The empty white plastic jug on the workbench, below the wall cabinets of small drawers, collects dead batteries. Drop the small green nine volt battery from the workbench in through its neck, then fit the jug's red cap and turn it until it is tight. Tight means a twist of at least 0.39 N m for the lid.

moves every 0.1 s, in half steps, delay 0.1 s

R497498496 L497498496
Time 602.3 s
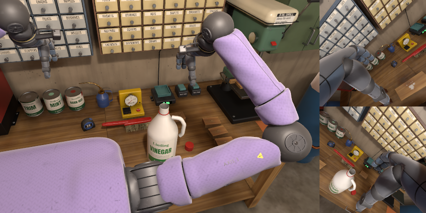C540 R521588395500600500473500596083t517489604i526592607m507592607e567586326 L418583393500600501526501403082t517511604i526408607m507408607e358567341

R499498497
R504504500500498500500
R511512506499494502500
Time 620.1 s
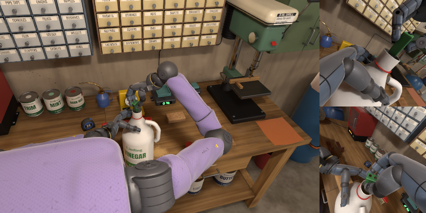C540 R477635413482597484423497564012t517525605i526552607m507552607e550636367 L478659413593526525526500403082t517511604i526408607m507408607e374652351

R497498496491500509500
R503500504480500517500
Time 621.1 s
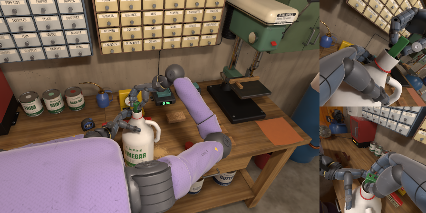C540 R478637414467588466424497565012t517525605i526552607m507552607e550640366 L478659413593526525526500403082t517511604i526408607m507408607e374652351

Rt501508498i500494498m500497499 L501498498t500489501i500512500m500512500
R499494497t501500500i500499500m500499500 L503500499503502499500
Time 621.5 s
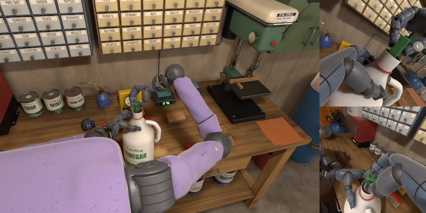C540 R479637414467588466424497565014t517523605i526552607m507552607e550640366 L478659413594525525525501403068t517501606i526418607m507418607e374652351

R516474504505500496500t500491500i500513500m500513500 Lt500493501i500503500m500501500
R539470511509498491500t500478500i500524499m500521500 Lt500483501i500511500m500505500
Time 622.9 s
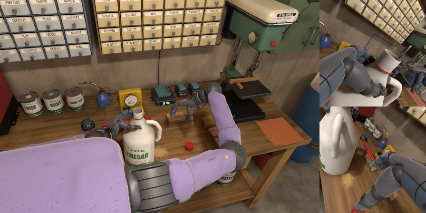C540 R530671432490598485420501560083t517489604i526592606m507592606e558639355 L478659413593526525525501403061t518497606i526420606m507420606e374652351

R550602512508498488500
R548604511510496489500
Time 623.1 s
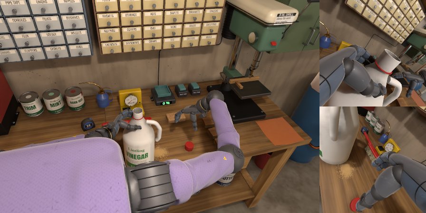C540 R536682434494599488420502560083t517489604i526592606m507592606e557642355 L478659413593526525525501403061t518497606i526420606m507420606e374652351

R540606509510496489500
R529602506511496488500
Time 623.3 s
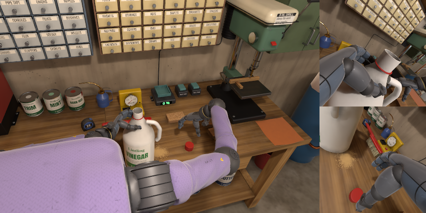C540 R541694436498600492419503559083t517489604i526592606m507592606e555646355 L478659413593526525525501403061t518497606i526420606m507420606e374652351

R515586501508498488500
R505560498506498492500
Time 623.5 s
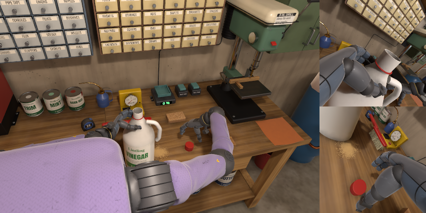C540 R544705437502600495419504558083t517489604i526592606m507592606e552650357 L478659413593526525525501403061t518497606i526420606m507420606e374652351

R500530496
hold
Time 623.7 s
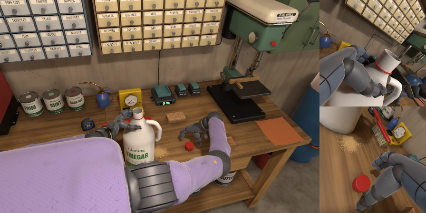C540 R544711437504600497418505557083t517489604i526592606m507592606e550653357 L478659413593526525525501403061t518497606i526420606m507420606e374652351

hold
hold
hold
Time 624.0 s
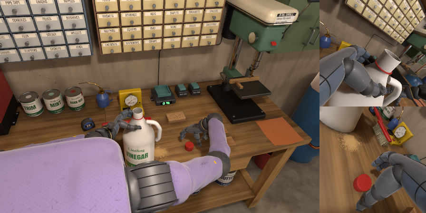C540 R545712437504600497418505557083t517489604i526592606m507592606e550653357 L478659413593526525525501403061t518497606i526420606m507420606e374652351

hold
R496494498
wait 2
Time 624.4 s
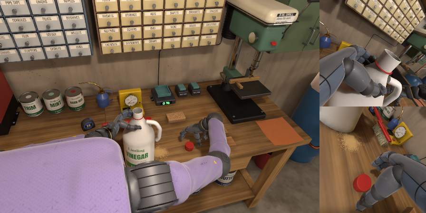C540 R544712437504600497418505557083t517489604i526592606m507592606e550653357 L478659413593526525525501403061t518497606i526420606m507420606e374652351

Lt499473497
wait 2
R496514500t500511501i500488500m500488500
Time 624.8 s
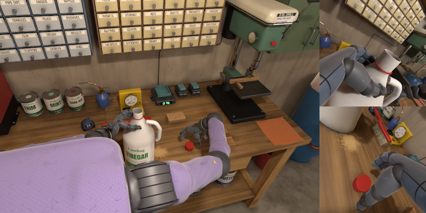C540 R544711437504600497418505557083t517489604i526592606m507592606e550653357 L478659413593526525525501403061t518497606i526420606m507420606e374652351

R493534501i500487500
R492544498t500514501i500488500m500488500
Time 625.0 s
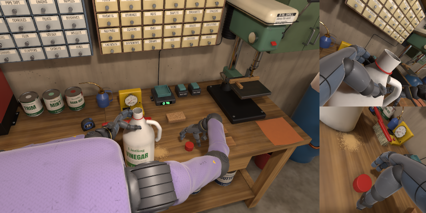C540 R544714437504600497418505557076t517495605i526586607m507586607e549654357 L478659413593526525526501403061t518497606i526420606m507420606e374652351

R495542497t500512500i500488500m500488500
R496532498t500513500i500488500m500488500
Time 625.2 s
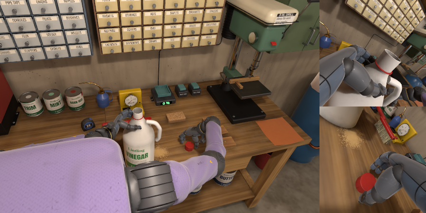C540 R543719438504600497418505557061t517502606i526579606m507579606e546656359 L478659413593526525525501403061t518497606i526420606m507420606e374652351

R497520496t500511500i500488500m500488500
R497506496501500498500i500496500m500498500
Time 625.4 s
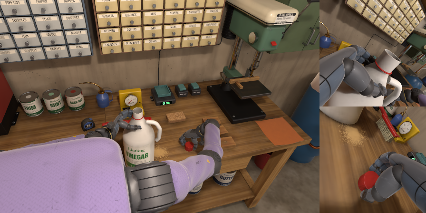C540 R543723438504600497418505558046t517510606i526571607m507571607e544657361 L478659413593526525526501403061t518497606i526420606m507420606e374652351

Rt500498500i500496500m500499500
R500498496t500508499i500494499m500497499
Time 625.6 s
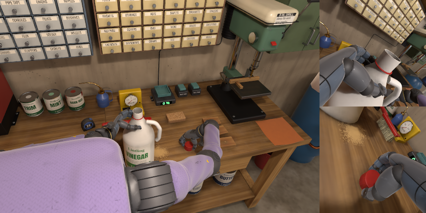C540 R543723438505600497418505558042t517512606i526569607m507569607e543657361 L478659413593526525526501403061t518497606i526420606m507420606e374652351

Rt501518497i500486497m500492499
Rt502528494i500482495m500490498
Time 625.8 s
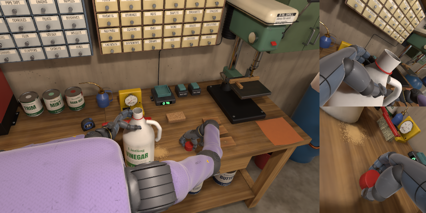C540 R543723438505600497418505558040t517512606i526567606m507567606e543657361 L478659413593526525526501403061t518497606i526420606m507420606e375652351

Rt502526494i500482495
Rt502526494i500481495m500489498
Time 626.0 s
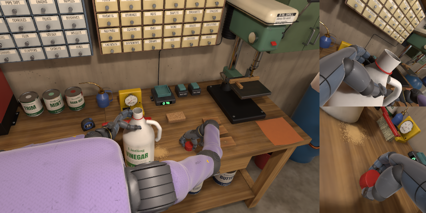C540 R543723438505600497418505558038t517514606i526567606m507567606e543657361 L478659413593526525525501403061t518497606i526420606m507420606e375652351

Rt501522495i500483495m500490498
Rt500519496i500486496m500492498 Lt498473497m501510500
R499498497t500515497i500489497m500494499
Rt500511498i500491498m500495499
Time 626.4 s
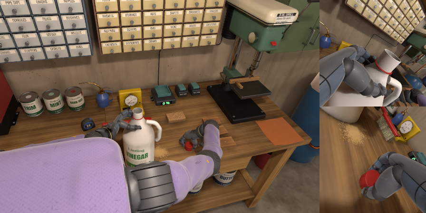C540 R543723438505600497418505558037t517514606i526566606m507566606e543657361 L478659413593526525525501403061t517497606i526420606m507420606e375652351

Rt499509499i500493499m500496500
Rt499509499i500494499m500497500
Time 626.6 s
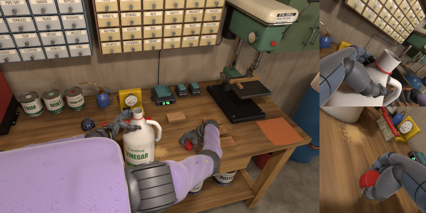C540 R543724438505600497418505558038t517513606i526566606m507566606e543657361 L478659413593526525525501403061t517497606i526420606m507420606e375652351

hold
R498486495500492500500t500511499i500493499
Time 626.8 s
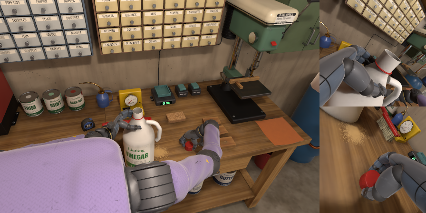C540 R543724438505600497418505558038t517512606i526566607m507566607e543657361 L478659413593526525526501403061t517497606i526420606m507420606e375652351

R497464496501474498500t500512498i500492498m500496499
R491440495501460498500
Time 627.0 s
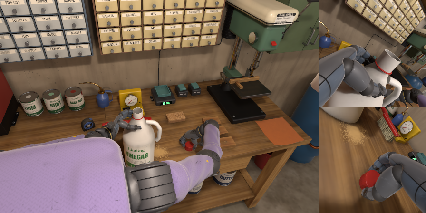C540 R543723438505600497417505556039t517512606i526566607m507567607e543657361 L478659413593526525526501403061t517497606i526420606m507420606e375652351

R484424492501450498500
R474408489501446498500e513462514
